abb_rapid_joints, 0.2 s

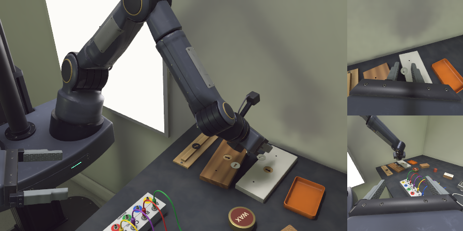R joints 12 11 3 134 84 53 29, 394 -71 192, 41 88 -24, 91 -41 7, 110. L joints -6 42 -18 92 105 -55 120, 551 423 69, 18 73 -66, 97 -24 0, 33. Torso joints 436. Camera 900 -249 675, -58 57 -58, 70 71 -1
T_ROB_R: MoveAbsJ [12.2,10.8,2.6,133.8,84.4,53.4,28.7], vmax, fine, tool0;
T_ROB_R: g_MoveTo 110.0;
T_ROB_L: MoveAbsJ [-6.5,41.7,-17.8,91.7,104.7,-54.5,120.4], vmax, fine, tool0;
T_ROB_L: g_MoveTo 32.6;
Set_torso [436.2];

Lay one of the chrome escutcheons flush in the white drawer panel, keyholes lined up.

T_ROB_L: MoveAbsJ [-6.2,42.3,-17.9,91.7,104.3,-54.0,121.2], vmax, fine, tool0;
